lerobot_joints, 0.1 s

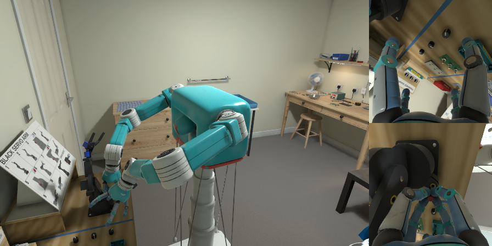R joints 70 13 -74 70 61 -80 -57, 499 -9 902, 18 -2 -98, -61 78 -13, 8, tips 0 -9 122, 9 0 123, 0 12 122, -13 0 123. L joints 79 43 -99 106 -141 59 -86, 517 144 934, 57 -6 -82, -82 10 -57, 126, tips 0 73 123, 73 0 123, 0 -73 123, -73 0 123. Torso joints 539. Base. Camera 504 897 1595, -37 -85 -38, -92 39 0
{"right_j1.pos": 70.4, "right_j2.pos": 13.3, "right_j3.pos": -74.4, "right_j4.pos": 70.1, "right_j5.pos": 60.8, "right_j6.pos": -79.8, "right_j7.pos": -57.0, "right_grip.pos": 6, "right_thumb_x.pos": 0.0, "right_thumb_y.pos": -8.9, "right_thumb_z.pos": 122.1, "right_index_x.pos": 8.6, "right_index_y.pos": 0.0, "right_index_z.pos": 122.7, "right_middle_x.pos": 0.0, "right_middle_y.pos": 12.3, "right_middle_z.pos": 122.4, "right_ring_x.pos": -12.7, "right_ring_y.pos": 0.0, "right_ring_z.pos": 122.7, "left_j1.pos": 79.2, "left_j2.pos": 43.4, "left_j3.pos": -99.1, "left_j4.pos": 106.0, "left_j5.pos": -140.8, "left_j6.pos": 59.2, "left_j7.pos": -85.6, "left_grip.pos": 100, "left_thumb_x.pos": 0.0, "left_thumb_y.pos": 72.8, "left_thumb_z.pos": 123.1, "left_index_x.pos": 72.8, "left_index_y.pos": 0.0, "left_index_z.pos": 123.4, "left_middle_x.pos": 0.0, "left_middle_y.pos": -72.8, "left_middle_z.pos": 123.1, "left_ring_x.pos": -72.8, "left_ring_y.pos": 0.0, "left_ring_z.pos": 123.1, "t1.pos": 538.9, "forward.pos": 0.0, "left.pos": 0.0, "turn_left.pos": 0.0}

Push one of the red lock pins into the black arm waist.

{"right_j1.pos": 70.2, "right_j2.pos": 13.3, "right_j3.pos": -74.5, "right_j4.pos": 70.0, "right_j5.pos": 60.7, "right_j6.pos": -79.6, "right_j7.pos": -57.1, "right_grip.pos": 0, "right_thumb_x.pos": -1.0, "right_thumb_y.pos": -0.1, "right_thumb_z.pos": 116.8, "right_index_x.pos": -6.3, "right_index_y.pos": 3.0, "right_index_z.pos": 113.6, "right_middle_x.pos": -4.0, "right_middle_y.pos": -7.8, "right_middle_z.pos": 110.3, "right_ring_x.pos": 9.3, "right_ring_y.pos": 3.0, "right_ring_z.pos": 108.7, "left_j1.pos": 79.2, "left_j2.pos": 43.4, "left_j3.pos": -99.1, "left_j4.pos": 105.9, "left_j5.pos": -140.7, "left_j6.pos": 59.1, "left_j7.pos": -85.7, "left_grip.pos": 100, "left_thumb_x.pos": 0.0, "left_thumb_y.pos": 72.7, "left_thumb_z.pos": 123.1, "left_index_x.pos": 72.7, "left_index_y.pos": 0.0, "left_index_z.pos": 123.5, "left_middle_x.pos": 0.0, "left_middle_y.pos": -72.8, "left_middle_z.pos": 123.1, "left_ring_x.pos": -72.8, "left_ring_y.pos": 0.0, "left_ring_z.pos": 123.1, "t1.pos": 538.8, "forward.pos": 0.0, "left.pos": 0.0, "turn_left.pos": 0.0}
